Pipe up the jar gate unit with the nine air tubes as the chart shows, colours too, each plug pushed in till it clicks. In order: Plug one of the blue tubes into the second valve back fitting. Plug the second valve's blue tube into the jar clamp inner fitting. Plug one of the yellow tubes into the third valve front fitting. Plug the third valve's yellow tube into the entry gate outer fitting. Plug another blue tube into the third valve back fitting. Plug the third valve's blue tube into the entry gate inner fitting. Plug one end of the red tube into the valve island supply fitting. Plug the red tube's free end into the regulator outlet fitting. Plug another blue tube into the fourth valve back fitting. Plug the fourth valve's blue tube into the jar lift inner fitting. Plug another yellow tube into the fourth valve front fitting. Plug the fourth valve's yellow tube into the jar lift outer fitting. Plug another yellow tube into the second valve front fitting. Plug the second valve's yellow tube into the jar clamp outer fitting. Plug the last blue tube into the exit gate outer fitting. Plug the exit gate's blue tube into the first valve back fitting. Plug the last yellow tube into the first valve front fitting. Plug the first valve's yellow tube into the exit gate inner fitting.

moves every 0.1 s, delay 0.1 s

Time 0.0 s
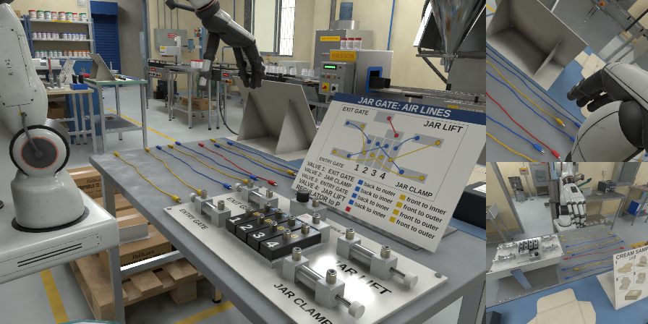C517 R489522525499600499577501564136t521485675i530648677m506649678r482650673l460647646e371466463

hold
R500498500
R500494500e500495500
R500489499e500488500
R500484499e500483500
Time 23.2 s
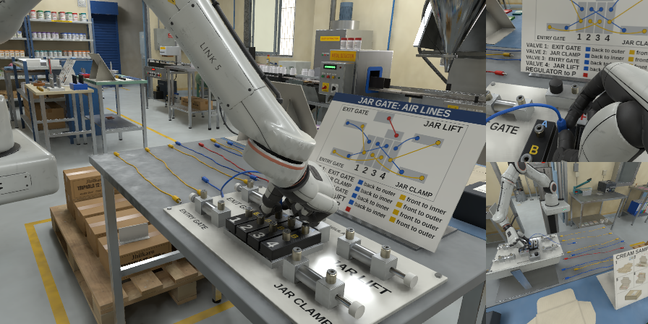C517 R519579436470580552586499551000t525554654i526580657m509564589r485561579l469559572e445454403

R497506501499500501500
hold
hold
R497503501t502517492i504483490
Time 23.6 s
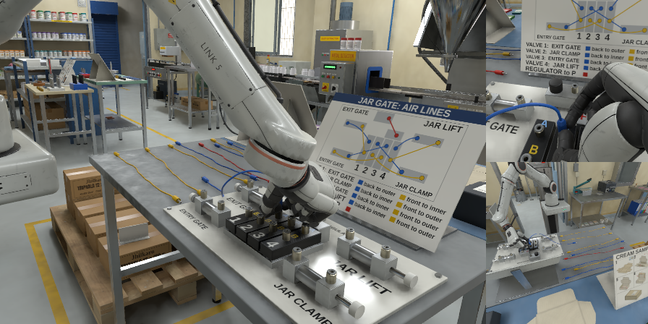C517 R519579436470580552586500551000t525554654i526580657m509564589r485561579l469559572e445455403

R498502501500500500500t500506497i501494497
R498500502t499499500i498500500l500500501
R499498502t499498500i495501500l500500501
R500496500t501498500i499502500l501500500
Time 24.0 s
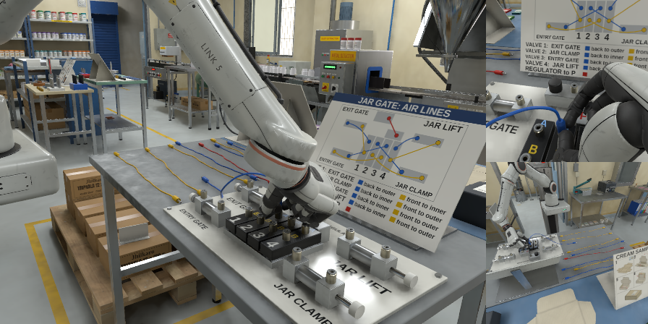C517 R519579436470580552586500551000t525553654i526580657m509564589r485562579l468559572e445455402

R501492497t501497500i499503500l501500500
R503483493t500495500i499506499m500499503r500499502l501499501
R504473491t500493500i499508499m500499508l500500504
R502461493t499494500m500498510r500497508l501498505
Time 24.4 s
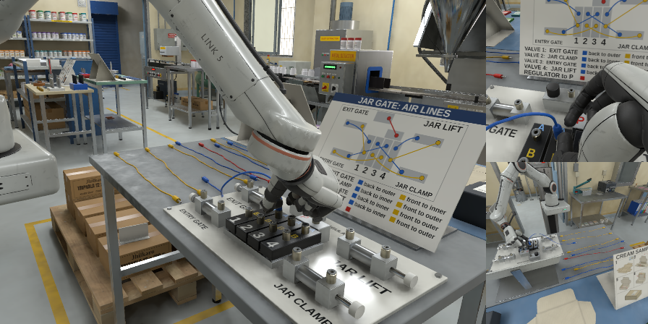C517 R520574434470580552586500550005t525548654i525586657m509563591r486561580l469559573e444453402

R500453499i500503500m500499510r500498505l501497508
R493453510500500500500m500500508r500498509l501498505
R486460522m500500503r500499507l500501504
R480474534500501500500m500500503r500499506l501500502
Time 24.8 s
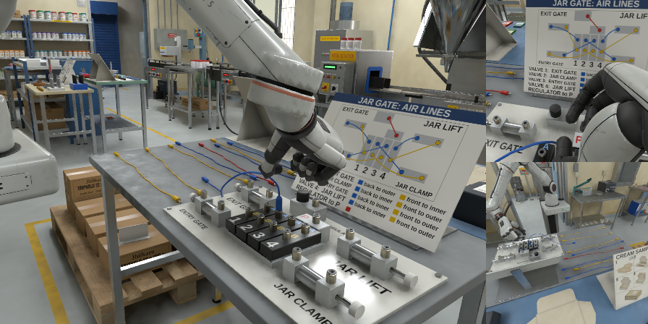C517 R519555435471580552587499550011t524543654i525590656m509562603r486558589l469556581e436443405

R476487542l501500502
R473497545500501501500
R473501545l500499502
R473503545500501500500
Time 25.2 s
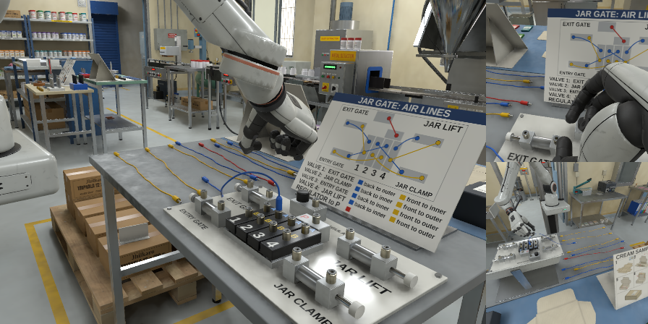C517 R509551454471581552588500548011t524543654i525590656m509561605r486557594l469557583e427432414

R473503545l501499501
R473503544500501500500
R473504545500501500500
R474507544500501499500
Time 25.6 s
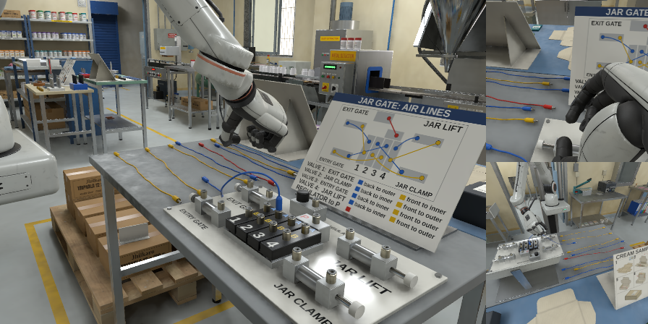C517 R498552474472581551588501547011t524543654i525590656m509561605r486557594l470555584e420427422

R474512543500502499500
R475518541
R476524539500501500500
R480530535
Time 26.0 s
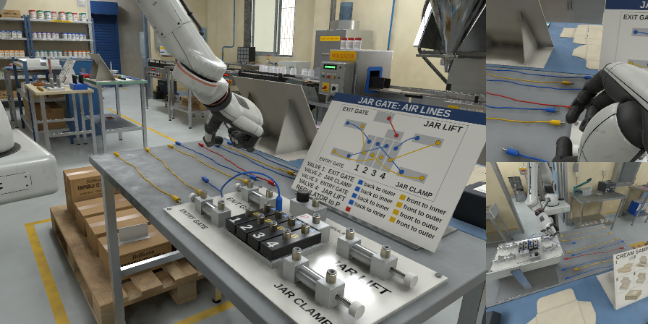C517 R488559493474582551589500545011t524543654i525590656m509561605r486557594l470555584e417425431

R481535532501501500500
R484540527501502499500
R486541523500502499500
R489536518
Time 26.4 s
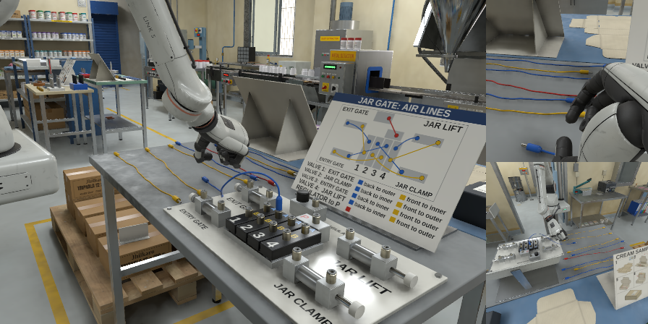C517 R480575506474582551590501544011t524543654i525590656m509561605r486557594l470555584e424431440

R492527513
R496514506
hold
hold
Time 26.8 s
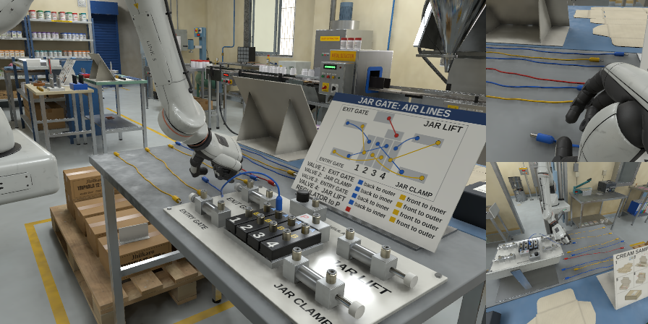C517 R478585511474582551590501544011t524543654i525590656m509561605r486557594l470555584e431439447

hold
R500500499
hold
hold
R500500498
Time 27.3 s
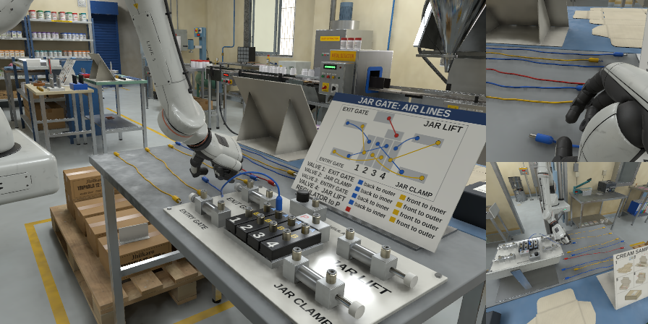C517 R478585511475582551590500544011t524543654i525590656m509561605r486557594l470555584e431439447

hold
hold
hold
R490507515500498500500
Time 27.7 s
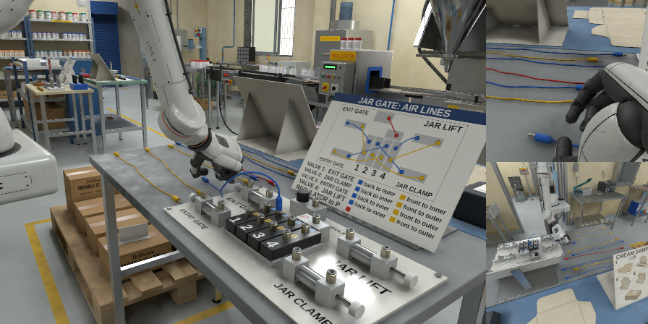C517 R478585511475582551590500544011t524543654i525590656m509561605r486557594l470555584e431439447

R482515528500497500500
R485517523500498500500
R492514511
R497510503
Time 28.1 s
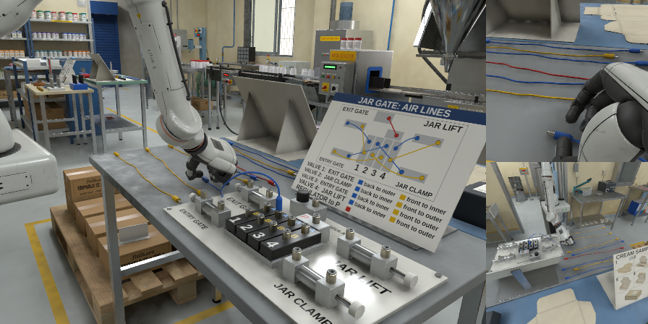C517 R473590519473582550589501546011t524543654i525590656m509561605r486557594l470555584e433443453

R499507500
R499505499
R499503499
hold
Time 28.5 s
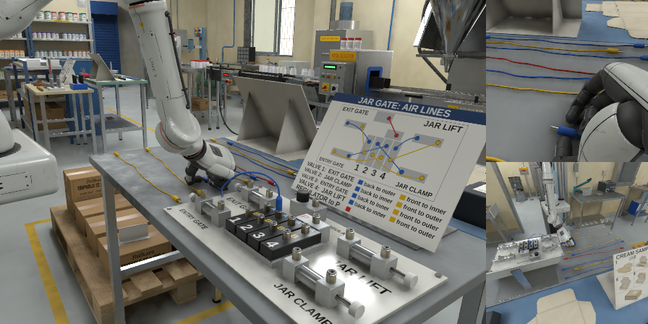C517 R472594520473582551589500546011t524544654i525590656m509561605r486557594l470555584e435446455

Ri500499500
R499501500i499499500
hold
Rt500502501i500497501
Rt500504501i501495501
R499500499
Rt499504500i500495500
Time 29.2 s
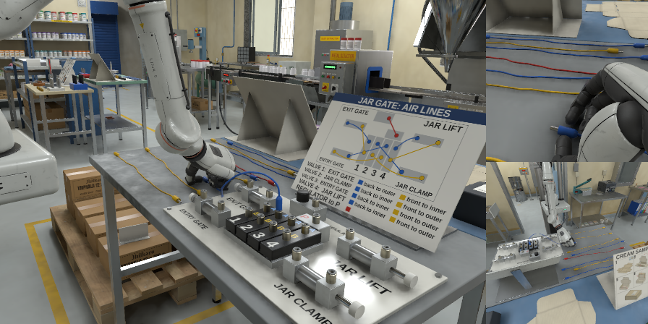C517 R473594520473582551589500546008t525545655i525587657m509561605r486557594l470555584e435446455

Ri500494500
Rt499503500
Rt499503500i501495500
Rt499504500i500499500
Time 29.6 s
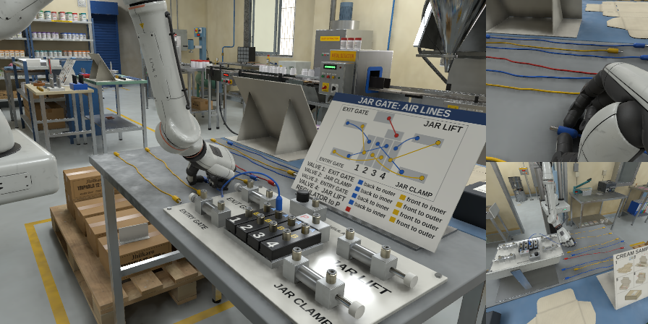C517 R473594520473582551589500546001t525549655i526581657m509561605r486557594l470555584e435446455

Rt500504498i501495497m500501499r500500499
Rt501513493i503486492m500500496r500501496l500501497
Rt502521489i504478487m500500495r500500496l501500496
Rm500500495r500500496l501501496
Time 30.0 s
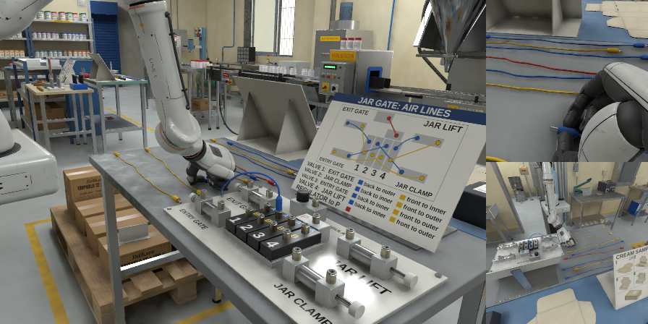C517 R473594520473582551589501546000t525551654i527579656m509562603r486557592l470556584e435446455

Rt501517492i502483491m500500495r500500496l501501496
R500496498t502519490i503481489m500500496r500500496
R501489496t502521489i503479487m500500496r500501496l500501497
R503476493499499499500i505480487m500500496r500501496l500501497
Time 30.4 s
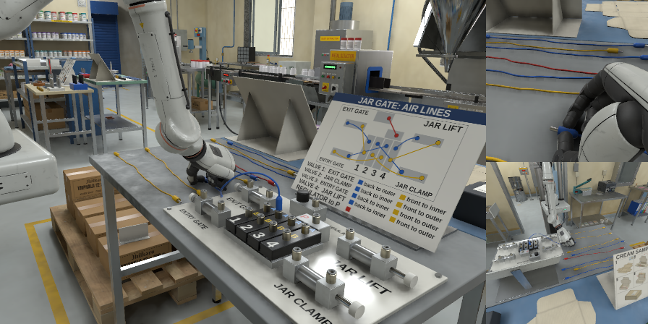C517 R473594520473582551589501546000t525551654i526578657m509562597r486557587l470557578e435446455

R505465489498499498500t502517491i503484490m500500496r500501496l500501497
R508456486496498496500t502514493i503486492m500500496r500501496l500501497
R509451484494498495500t502517491i501483490m500501497l500501497
R510449481492497494500t502520489i497482488m500502498r499502498l500501498
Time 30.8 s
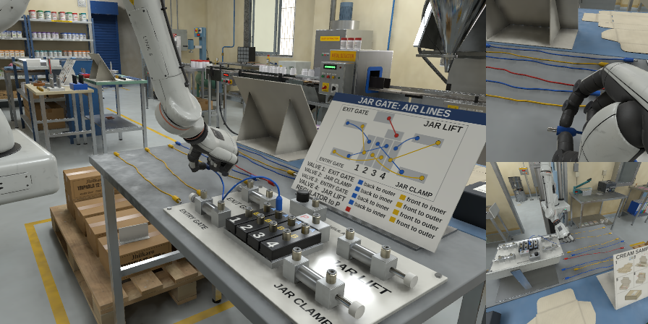C517 R475581515475584548588499547000t525551655i533578657m509562592r486558582l469558574e426435448

R511451479492497493500t504522488i500480487m500502498
R513453477491497492500t504523487i501478486r499502499
R514455476491496492500
R515457474491496492500i505479486
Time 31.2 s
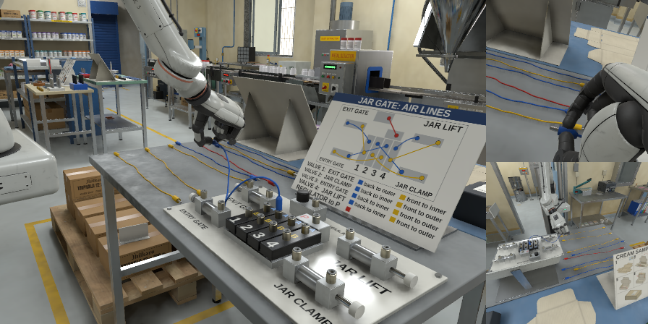C517 R480560506484592537586495550000t524552655i526578657m509564589r486560580l469559572e408421439

R515461474490496492500
R515462474490496492500
R516464472490497491500
R516465469489496491500
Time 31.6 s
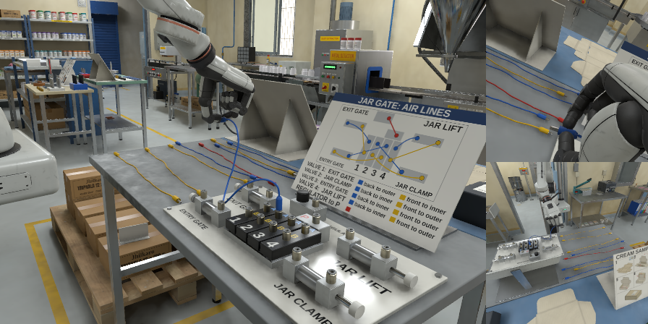C517 R487543494494597523582492556000t524552655i526578657m509564589r485561580l469559572e394416432

R517467466488496490500
R518471462488496490500
R518476459488496490500
R518484455488496489500
